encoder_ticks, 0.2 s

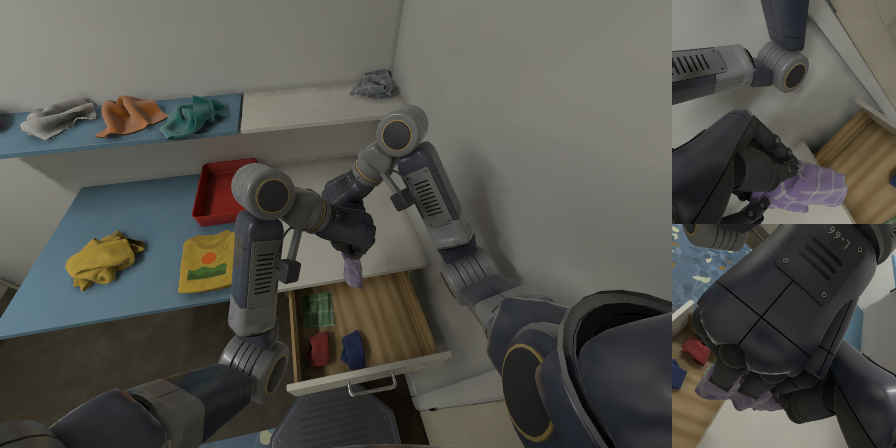R joints 22 49 -37 100 62 -112 -43, 440 -101 1079, 8 -14 -99, 2 99 -14, 0, tips 16 42 122, 23 53 125, 8 52 125, -12 47 122, -28 49 109. L joints -38 36 8 106 33 -112 -50, 363 -102 1087, 16 -12 -98, 14 99 -10, 0, tips 14 -41 125, 22 -49 125, 4 -49 126, -13 -47 122, -27 -48 109. Torso joints 665. Base. Head -10 52. Camera 107 -23 1520, 61 -10 -79, -17 -98 -1
2296,2610,1628,3182,2757,769,1558,0,16,42,122,23,53,125,8,52,125,-12,47,122,-28,49,109,1620,2462,2138,3259,2427,778,1481,0,14,-41,125,22,-49,125,4,-49,126,-13,-47,122,-27,-48,109,665,0,0,2048,1935,2639

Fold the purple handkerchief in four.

2294,2613,1627,3171,2756,772,1554,0,20,75,103,19,30,114,5,40,119,-12,47,122,-28,49,109,1624,2464,2140,3251,2429,780,1476,0,21,-84,99,18,-25,112,5,-36,119,-13,-48,122,-28,-49,109,665,16,4,2048,1935,2639
